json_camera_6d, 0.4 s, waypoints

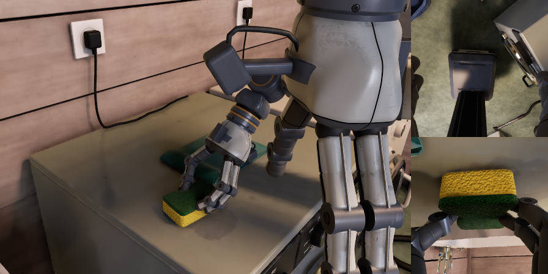R -18 106 663, -53 85 -1, 62 38 -69, 46, tips 0 -32 146, 12 32 147, -12 30 147. L 78 58 277, -3 89 46, -14 -46 88, 126, tips 0 75 145, 12 -74 147, -12 -74 147. Camera 427, 3 -89 -46
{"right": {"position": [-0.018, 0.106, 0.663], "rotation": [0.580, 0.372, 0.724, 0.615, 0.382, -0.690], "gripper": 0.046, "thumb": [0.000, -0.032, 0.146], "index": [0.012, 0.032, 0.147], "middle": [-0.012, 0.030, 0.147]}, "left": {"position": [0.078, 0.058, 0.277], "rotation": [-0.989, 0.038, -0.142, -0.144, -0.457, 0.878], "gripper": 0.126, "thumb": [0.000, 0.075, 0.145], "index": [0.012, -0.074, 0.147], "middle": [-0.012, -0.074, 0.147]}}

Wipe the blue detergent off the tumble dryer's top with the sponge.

{"right": {"position": [-0.036, 0.098, 0.677], "rotation": [0.583, 0.372, 0.723, 0.611, 0.386, -0.691], "gripper": 0.031, "thumb": [0.000, -0.029, 0.146], "index": [0.012, 0.028, 0.146], "middle": [-0.012, 0.027, 0.147]}, "left": {"position": [0.077, 0.059, 0.277], "rotation": [-0.989, 0.037, -0.143, -0.144, -0.457, 0.878], "gripper": 0.126, "thumb": [0.000, 0.075, 0.145], "index": [0.012, -0.074, 0.147], "middle": [-0.012, -0.074, 0.147]}}
